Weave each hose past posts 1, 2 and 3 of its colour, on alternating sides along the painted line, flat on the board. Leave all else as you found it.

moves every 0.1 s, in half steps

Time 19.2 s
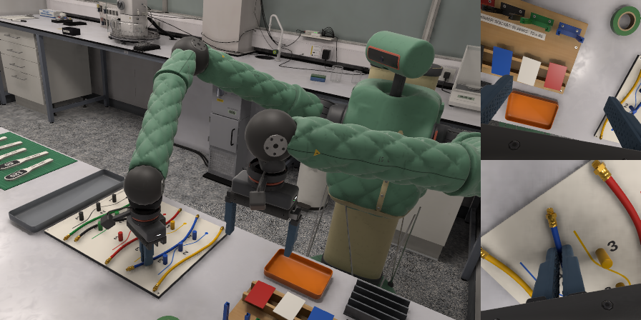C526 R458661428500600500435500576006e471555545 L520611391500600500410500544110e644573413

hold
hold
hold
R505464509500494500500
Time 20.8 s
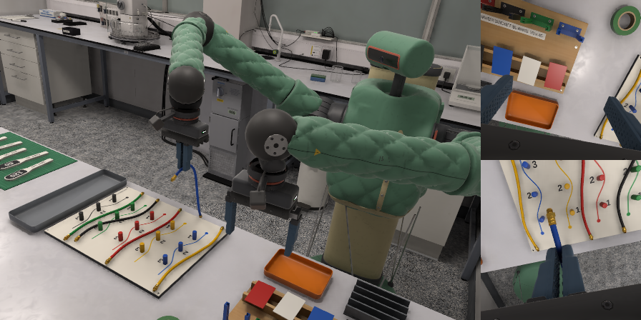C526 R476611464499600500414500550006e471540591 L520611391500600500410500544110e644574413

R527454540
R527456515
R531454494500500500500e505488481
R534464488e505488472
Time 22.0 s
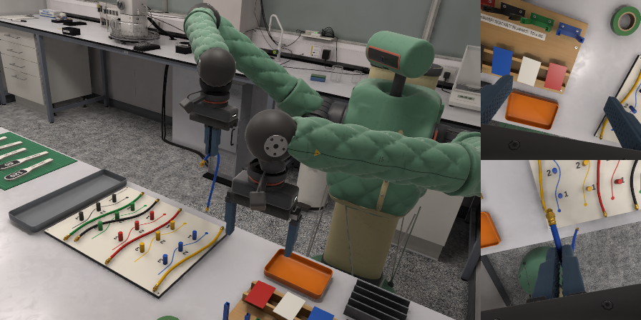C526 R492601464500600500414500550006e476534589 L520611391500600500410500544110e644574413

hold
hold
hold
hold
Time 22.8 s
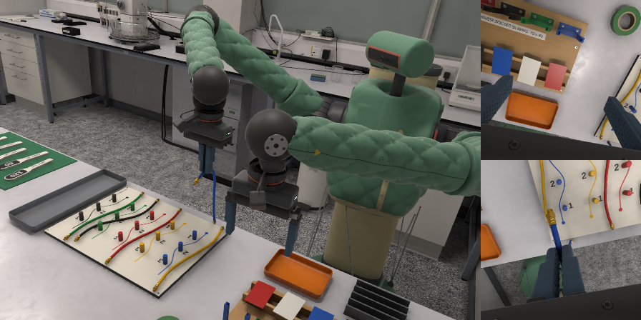C526 R489611454500600501414500551006e475535579 L520611391500600500410500544110e644574413

R471544415498506501500
R474548416498508501500
R478556423498508501500
R481564428498510501500
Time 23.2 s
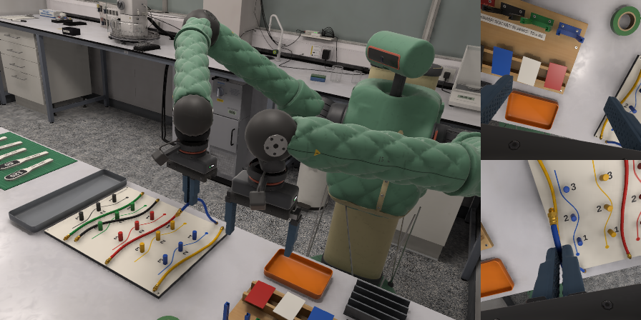C526 R482623436500600501417500556006e477537559 L520611391500600500410500544110e644573413

R481570437498510501500
R478572448498506501500
R459560472498498501500
R438542500498488501500
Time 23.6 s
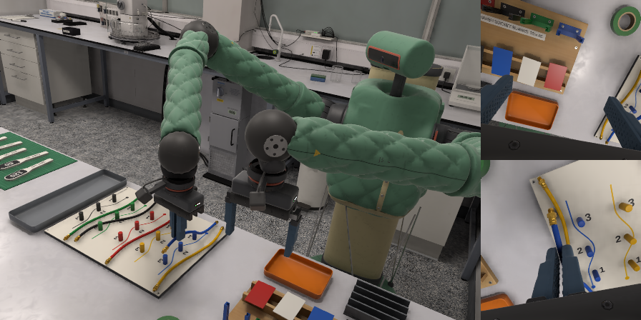C526 R476639425500600501419499559006e476544546 L520611391500600500410500544110e644573413

R428524522497480499500
R431516532498478501500
R443522529499480503500
R465534519501482502500
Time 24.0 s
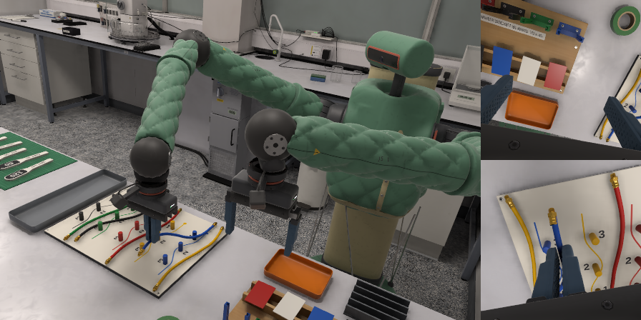C526 R461645430500600499411500545006e471551552 L520611391500600500410500544110e644573413

R498536497
R529530475500502500500
R554514461500516500500
R564506458500526500500 L505496502
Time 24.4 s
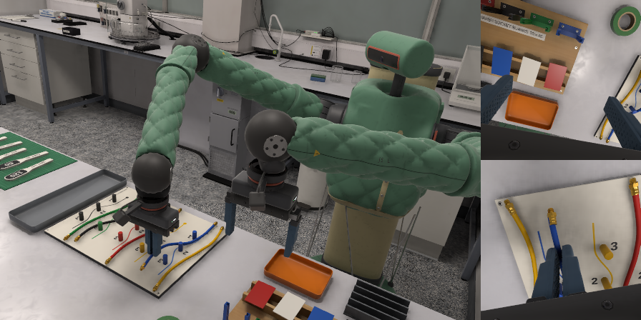C526 R463652426500600500410500544006e472552545 L520611391500600500410500544110e644574413

R542512472500530500500
R513524490498526501500
R494526501497516499500 L499496503
R485520506500504500500
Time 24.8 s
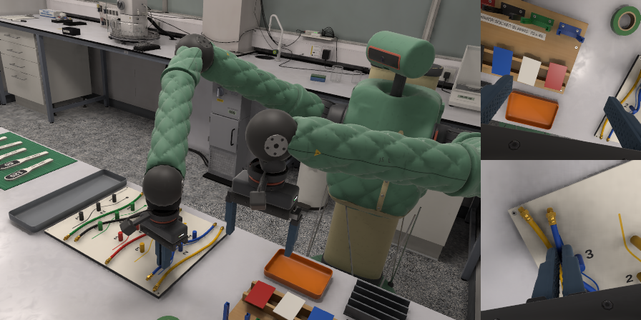C526 R469657422500600500421500562006e474552540 L520611391500600500410500544110e644573413

R490516506500494500500
R498514501500486500500
R502506492500484500500
R501498486500486500528
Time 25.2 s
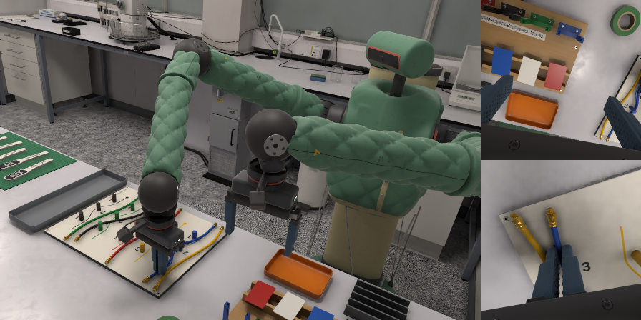C526 R468661421500600500417500555006e473555539 L520611391500600500410500544110e644573413

R500496488 L503498501
hold
hold
L504496503
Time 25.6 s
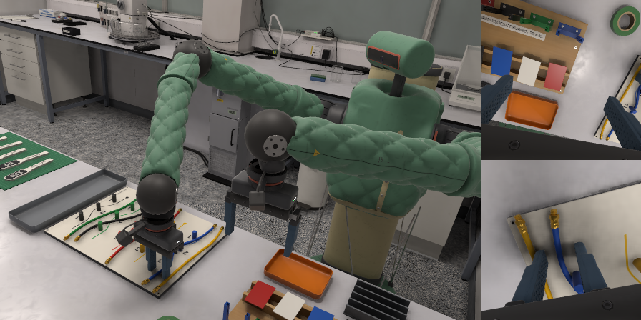C526 R467661420501600500415500552034e473556538 L520611391500600500410500544110e644574413

R503496501
hold
hold
hold
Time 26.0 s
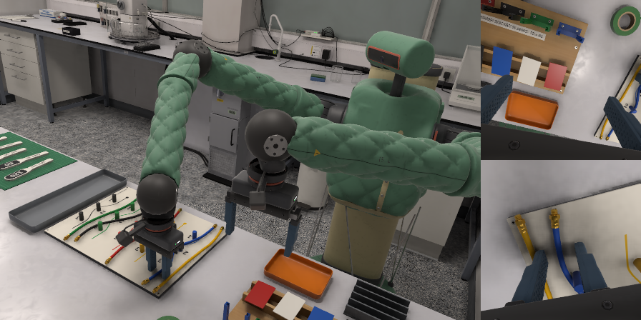C526 R467661420500600500415500552034e473556538 L520611391500600500410500544110e644574413

hold
hold
R503478501501494502496
R504456500499488503500
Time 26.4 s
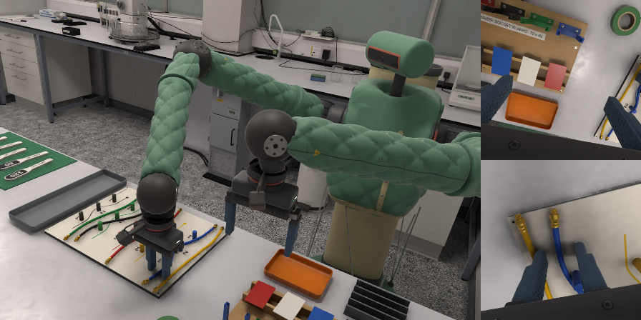C526 R467659420500600500414500551031e473555538 L520611391500600500410500544110e644574413

R511440499498482501500
R519436497500480500500
R530454492500484500500
R537480489500488500500
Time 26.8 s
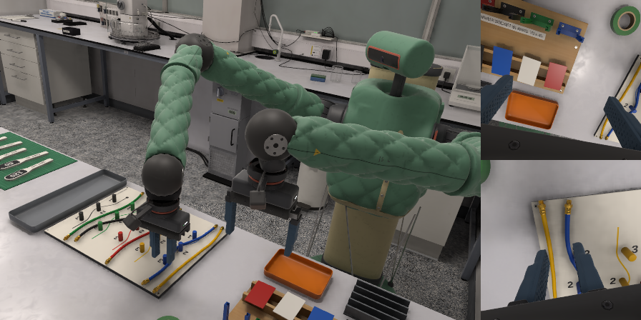C526 R471648419500600500408500539030e474551540 L520611391500600500410500544110e644574413

R525494491500492500500
R510496497
hold
hold
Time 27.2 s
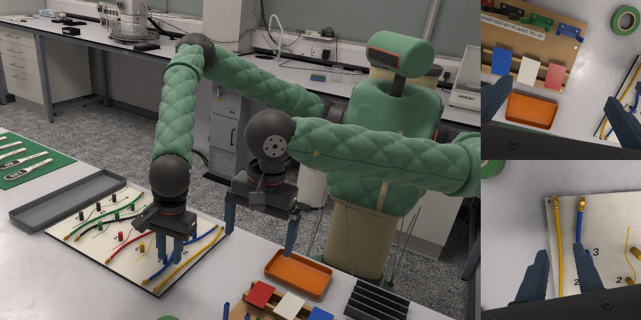C526 R474648417500600500407500536030e475551539 L520611391500600500410500544110e644574413

hold
hold
hold
hold
hold
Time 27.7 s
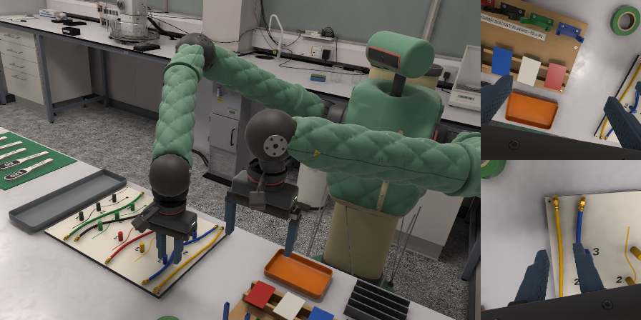C526 R474648417500600500407500536030e475551539 L520611391500600500410500544110e644574413

R502532492500514500490
R501566486500526500500
R501562490502520499500
R501532497500506500500
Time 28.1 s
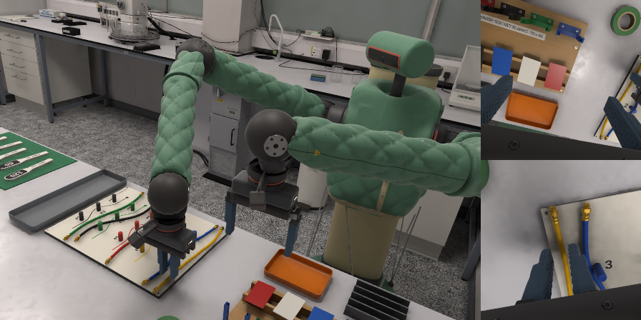C526 R474658415500600500412500547020e475554534 L520611391500600500410500544110e644574413

R502512503 L504494503
R503504505
hold
hold
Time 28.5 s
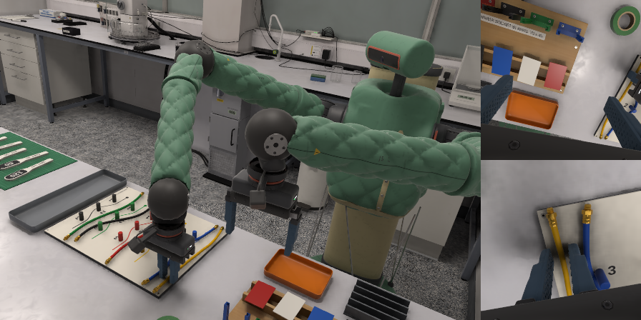C526 R474661416500600500412500547020e475555534 L520610391500600500410500544110e644573413

R502498499500500500480
hold
hold
R503494501 L504496503
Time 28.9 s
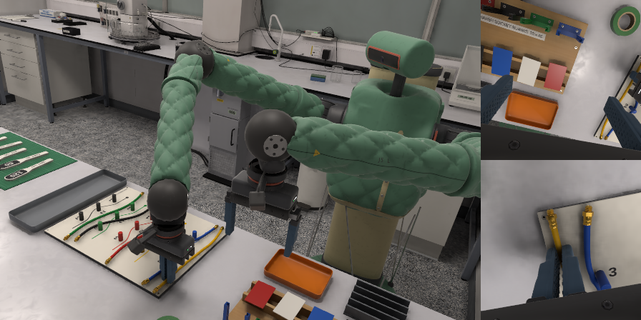C526 R474661415500600500412500547006e475555533 L520611391500600500410500544110e644574413

hold
hold
hold
hold
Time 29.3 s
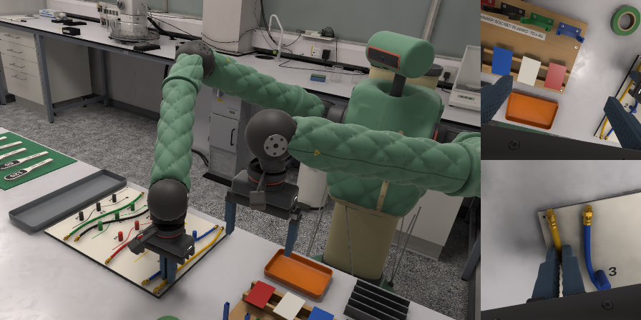C526 R474661415500600500412500547006e475555533 L520611391500600500410500544110e644574413

hold
R502496503
hold
hold
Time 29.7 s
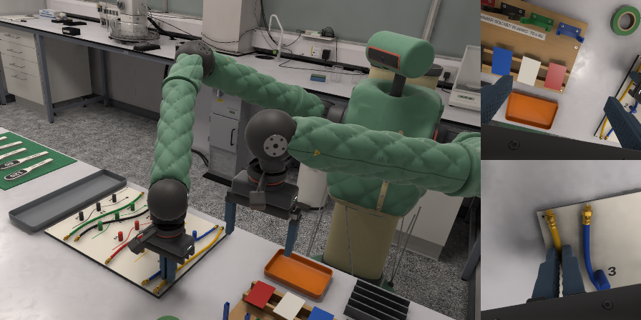C526 R474661415500600500412500547006e475555534 L520611391500600500410500544110e644574413

hold
R507464508
R511430517501502502500
R518406529
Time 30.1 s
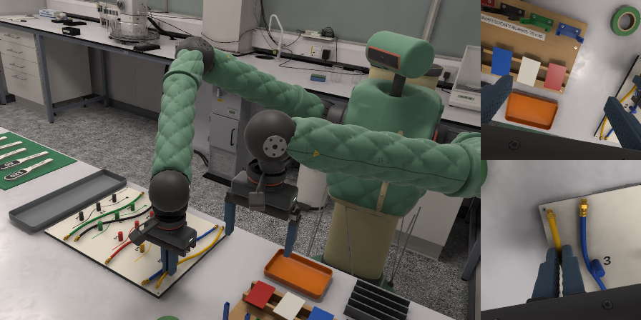C526 R474656416500600500412500547006e476552537 L520611391500600500410500544110e644574413

R522400540500504500500
R527404549
R534410557502502499500
R538416564
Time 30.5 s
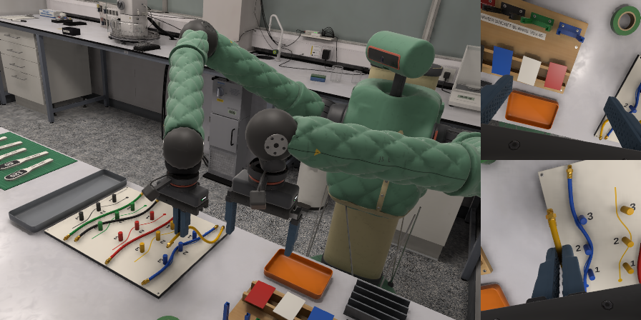C526 R479636426500600499413500549006e476542551 L520611391500600500410500544110e644574413

R541420569502502499500
R544422576e497482561
R545428578e496486559
R545432578e499488560
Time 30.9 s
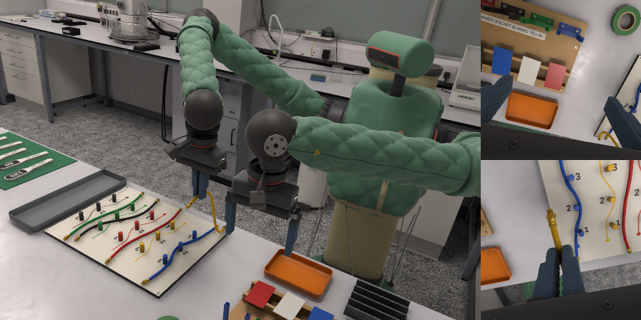C526 R488619441500600500414500550006e476535568 L520611391500600500410500544110e644574413

R545438573
R537448559
R524454544
R495456537
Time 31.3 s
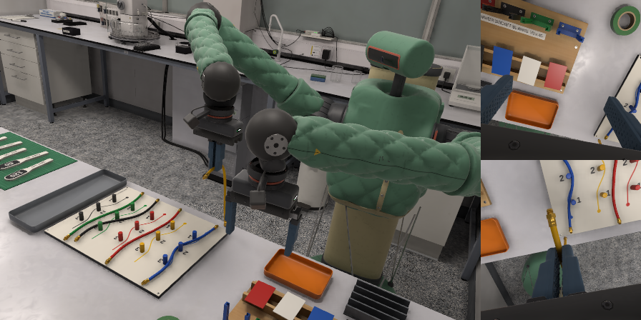C526 R496606457500600500414500550006e477532581 L520611391500600500410500544110e644574413

R469454535
R457462538
R457476538
R456486536
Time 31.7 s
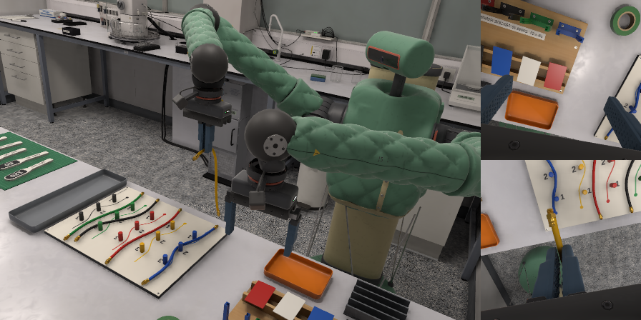C526 R487599465501600500414501550006e475535591 L520611391500600500410500544110e644574413

R455494534
R458506535
R459514534
R476508523
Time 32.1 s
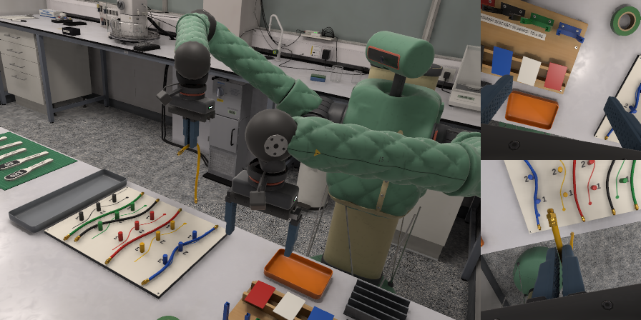C526 R477600472501600500414500550006e472540599 L520611391500600500410500544110e644574413

R495500507
hold
hold
hold
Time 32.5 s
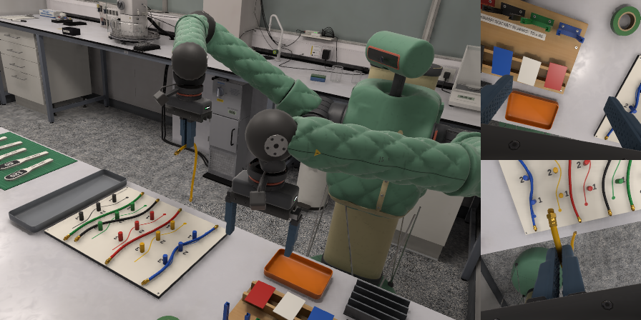C526 R476601473500600500414500550006e472541600 L520611391500600500410500544110e644574412

hold
hold
R494532481e489510463
R486564455e486514437
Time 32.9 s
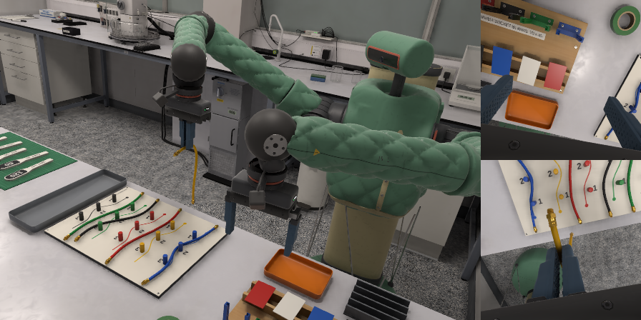C526 R475604471500600500414500550006e471542598 L520610391500600500410500544110e644574413

R477564433501502502500e492504415
R469548419499504503500
R470544414498506501500
R473550414498508501500
